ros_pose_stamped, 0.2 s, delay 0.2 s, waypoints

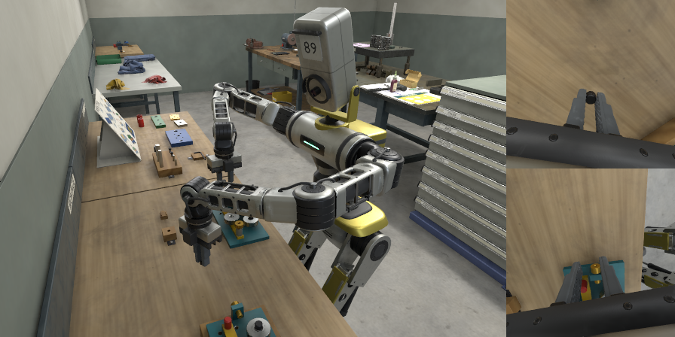R 303 -228 78, 0 0 -100, -100 4 0, 27. L 511 70 56, 0 0 -100, -36 93 0, 15. Base. Camera 745 778 690, -43 -78 -44, -87 49 0
right_pose: {position: {x: 0.3027, y: -0.2279, z: 0.0783}, orientation: {x: -0.692, y: 0.722, z: 0.000, w: 0.001}}
right_gripper: {position: 0.0270}
left_pose: {position: {x: 0.5106, y: 0.0701, z: 0.0564}, orientation: {x: -0.185, y: 0.983, z: 0.000, w: 0.000}}
left_gripper: {position: 0.0151}
base: {forward: 0.0000, left: 0.0000, turn_left: 0.000}

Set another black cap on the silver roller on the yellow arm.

right_pose: {position: {x: 0.2769, y: -0.3124, z: 0.0591}, orientation: {x: -0.793, y: 0.609, z: 0.002, w: 0.001}}
right_gripper: {position: 0.0320}
left_pose: {position: {x: 0.4342, y: -0.0040, z: 0.0682}, orientation: {x: -0.184, y: 0.983, z: 0.001, w: -0.002}}
left_gripper: {position: 0.0000}
base: {forward: -0.0002, left: 0.0000, turn_left: 0.000}
